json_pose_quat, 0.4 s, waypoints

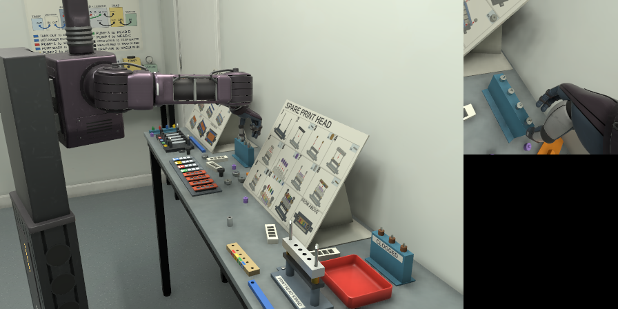R 596 29 109, 0 0 -100, 100 8 0, 37, tips 13 14 105, 20 64 105, 5 64 106, -8 34 55, -18 33 50. Base. Camera -289 -1178 559, 53 79 -33, 82 -57 -3
{"arm": {"position": [0.596, 0.029, 0.109], "rotation": [0.001, -0.677, -0.736, -0.002], "gripper": 0.037, "thumb": [0.013, 0.014, 0.105], "index": [0.020, 0.064, 0.105], "middle": [0.005, 0.064, 0.106], "ring": [-0.008, 0.034, 0.055], "little": [-0.018, 0.033, 0.050]}, "base": [0.000, 0.000, 0.000]}

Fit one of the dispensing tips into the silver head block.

{"arm": {"position": [0.597, 0.030, 0.080], "rotation": [-0.002, -0.677, -0.736, 0.001], "gripper": 0.039}}
